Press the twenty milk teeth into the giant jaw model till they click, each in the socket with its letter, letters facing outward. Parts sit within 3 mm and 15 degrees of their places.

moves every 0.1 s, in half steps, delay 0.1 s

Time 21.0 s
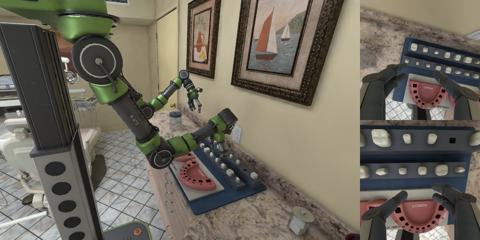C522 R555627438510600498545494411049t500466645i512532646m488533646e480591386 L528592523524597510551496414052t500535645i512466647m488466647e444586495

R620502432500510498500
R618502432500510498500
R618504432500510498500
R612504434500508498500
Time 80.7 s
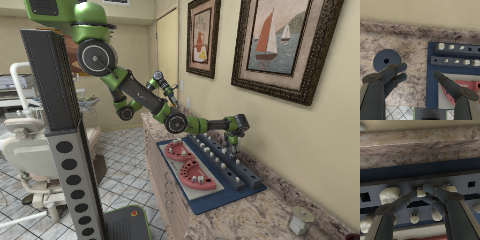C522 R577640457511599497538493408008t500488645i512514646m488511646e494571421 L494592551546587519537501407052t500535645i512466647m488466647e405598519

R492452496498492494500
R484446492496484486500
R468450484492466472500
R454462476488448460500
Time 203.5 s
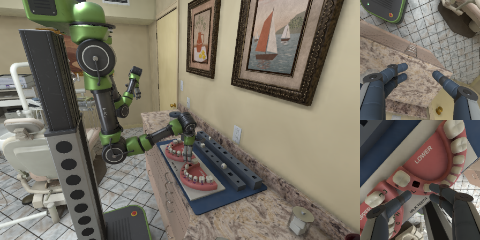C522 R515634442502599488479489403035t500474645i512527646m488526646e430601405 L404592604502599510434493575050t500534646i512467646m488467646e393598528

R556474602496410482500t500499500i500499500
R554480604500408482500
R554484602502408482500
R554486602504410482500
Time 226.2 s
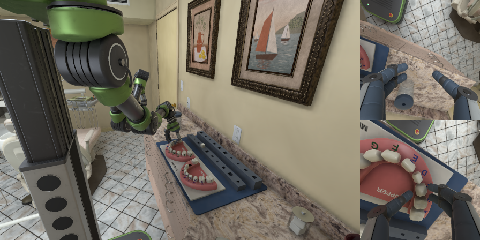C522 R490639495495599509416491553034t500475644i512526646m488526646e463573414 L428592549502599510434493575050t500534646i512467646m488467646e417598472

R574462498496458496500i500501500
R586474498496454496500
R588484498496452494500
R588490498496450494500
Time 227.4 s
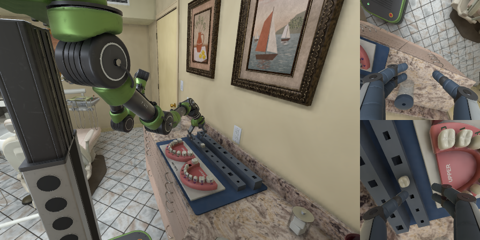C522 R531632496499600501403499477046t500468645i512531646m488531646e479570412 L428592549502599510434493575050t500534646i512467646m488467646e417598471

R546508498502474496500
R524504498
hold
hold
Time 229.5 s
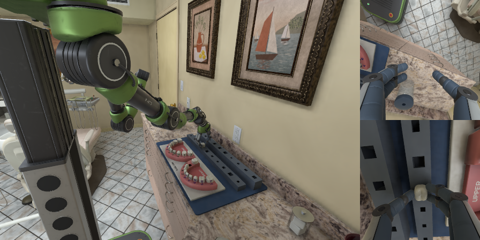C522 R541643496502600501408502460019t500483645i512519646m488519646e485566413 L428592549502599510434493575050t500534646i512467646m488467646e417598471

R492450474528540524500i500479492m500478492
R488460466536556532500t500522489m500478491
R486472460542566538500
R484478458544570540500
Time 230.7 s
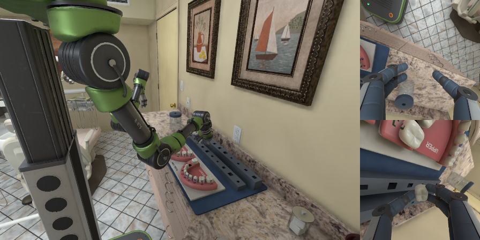C522 R534630481488571569430445545018t500484644i512519646m488519647e476591381 L428592549502599510434493575050t500534646i512467646m488467646e417598471

R480494460528578546500
R480494460526578546500
R478496460524578548500
R478496460522578548500
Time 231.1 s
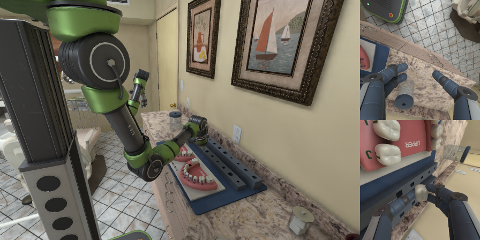C522 R531629475506557582471423556018t500484644i512519646m488519647e470596372 L428592549502599510434493575050t500534646i512467646m488467646e417598471

R478494462520578550500
R478494462518578550500
R478494462514578552500
R478496460512578552500
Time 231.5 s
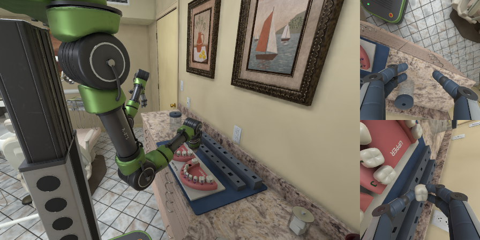C522 R528628469528552580520415548018t500484644i512519646m488519647e464598364 L428592549502599510434493575050t500534646i512467646m488467646e417598472

R478494462508578554500
R478496460506578556500
R480492462502576556500
R480494460500576558500t500521490
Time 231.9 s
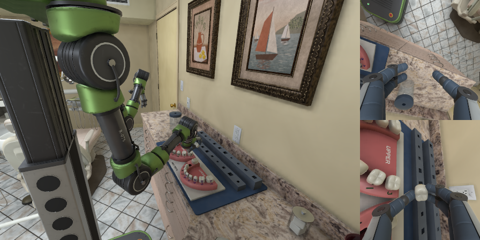C522 R525627462545560566562426525018t500484644i512519646m488519646e461599361 L428592549502599510434493575050t500534646i512467646m488467646e417598472

R480494460496574558500
R480494460492574560500
R482494460490572560500
R482496460486570562500
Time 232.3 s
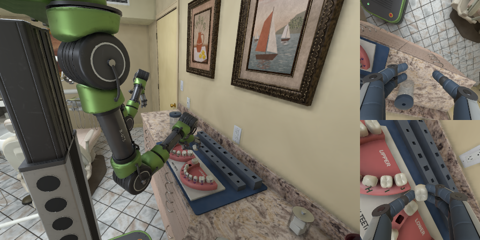C522 R522627455546577545587452492018t500484644i512519646m488518646e462599362 L428592549502599510434493575050t500534646i512467646m488467646e417598472

R482496458482568564500
R482496458480568564500
R484498458476564562500
R486500460474558558500
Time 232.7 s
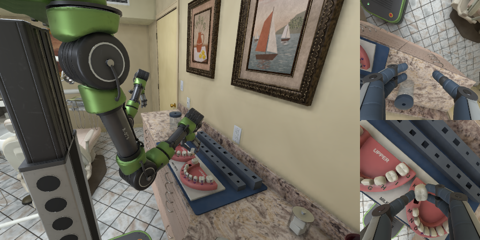C522 R518627447525595518588486455018t500484644i512519646m488518646e467597367 L428592549502599510434493575050t500534646i512467646m488467646e417598471

R488502466478546548500
R490502476484532534500
R492502484490518520500
hold
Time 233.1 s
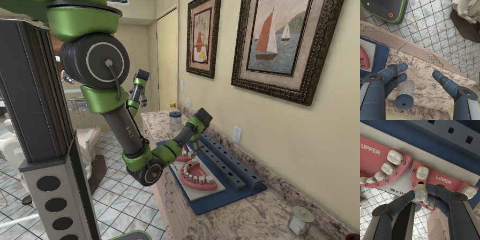C522 R516628442501600503575501434018t500484644i512519646m488518646e471596369 L428592549502599510434493575050t500534646i512467646m488467646e417598471

hold
Rt500521491i500479491m500477490
hold
hold
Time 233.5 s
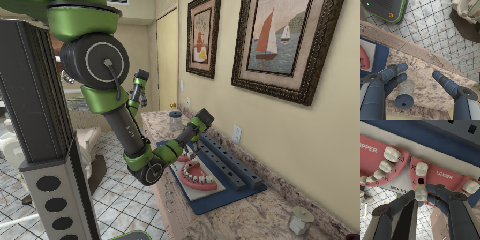C522 R515628441499600501574502433018t500484644i512519646m488518646e471596369 L428592549502599510434493575050t500534646i512467646m488467646e417598471

R500512498500500498500
R498524498498500498500
R498540498496498496500
R498548498496498496500
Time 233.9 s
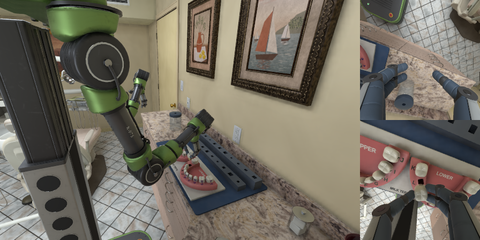C522 R515630442499600501574501433018t500483644i512519646m488518646e471596369 L428592549502599510434493575050t500534646i512467646m488467646e417598471

R498548498
R498542498
R500536498
R500534496
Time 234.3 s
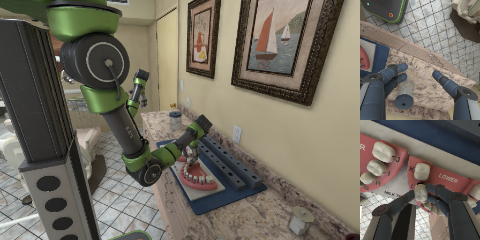C522 R515637442501600499574498433018t500483644i512519646m488518646e470597368 L428592549502599510434493575050t500534646i512467646m488467646e417598471

R498530496
R498528496
R498526498
R498528498
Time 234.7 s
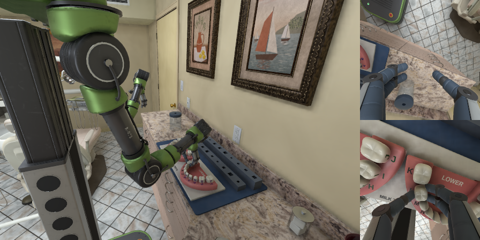C522 R515642442501600499574498433018t500483644i512518646m488518646e469597368 L428592549502599510434493575050t500534646i512467646m488467646e417598471

R498534498t500524488i500481493m500480492
R498538498
R498538498
hold
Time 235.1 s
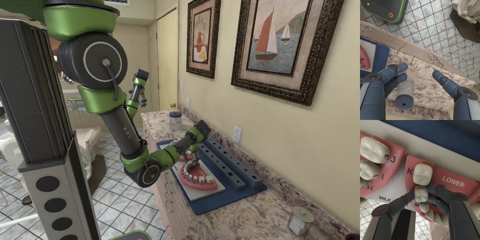C522 R515643442502600499574498433017t500484643i512519645m488519645e470597368 L427592548502599510434493575050t500534646i512467646m488467646e417598471

R500536496
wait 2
R500520496t500511496i500490498m500489498
R500506496t500501500i500500501m500499500
R500500496t500499500i500501500m500501500
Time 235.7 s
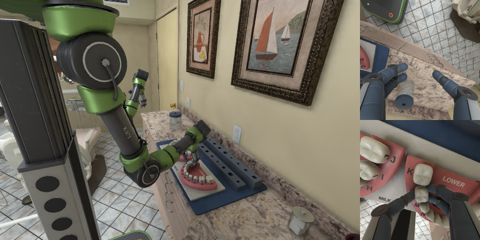C522 R515643442502600499574498433018t500484643i512519645m488519645e469597368 L427592548502599510434493575050t500534646i512467646m488467646e417598471

R498496498t500498500i500503500m500503500
R498484498t500497500i500503500m500504500
R498466496t500490501i500509501m500509501
R498432486506500498500t500486502i500510501m500512501
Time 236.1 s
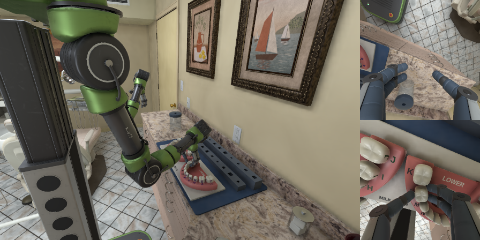C522 R515642442501600499574498433025t500480643i512523645m488523645e470597368 L428592549502599510434493575050t500534646i512467646m488467646e417598472

R498406474510500494500m500508501
R498390458516500490500t500493501
R498392450518500488500
R498414452516500488500
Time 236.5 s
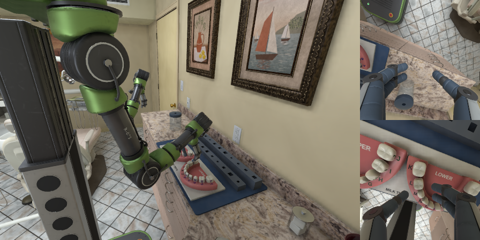C522 R515627438505600505574500433047t500467645i512531646m488532646e467598364 L428592549502599510434493575050t500534646i512467646m488467646e417598472

R500442462514500492500i500501500m500501500
R498470476
R500488488504500498500
hold
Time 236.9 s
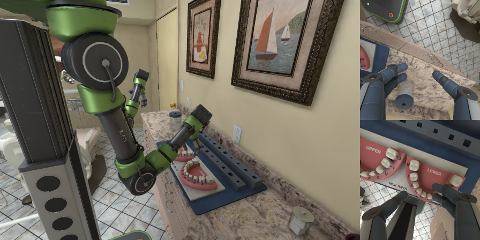C522 R515618432509599512574501433048t500467645i512532646m488532646e465599361 L428592548502599510434493575050t500534646i512467646m488467646e417598472

hold
hold
hold
hold
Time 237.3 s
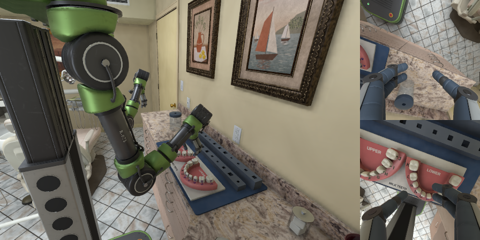C522 R516617432510599513574501433049t500467645i512532646m488532646e465599361 L428592549502599510434493575050t500534646i512467646m488467646e417598472

hold
hold
hold
hold
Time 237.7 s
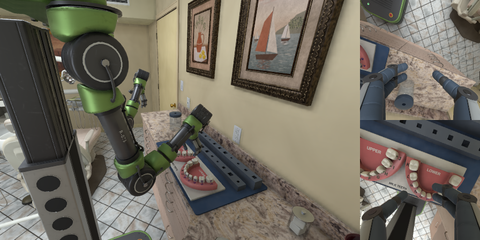C522 R516617432510599513574501433049t500467645i512532646m488532646e465599361 L428592549502599510434493575050t500534646i512467646m488467646e417598472

done
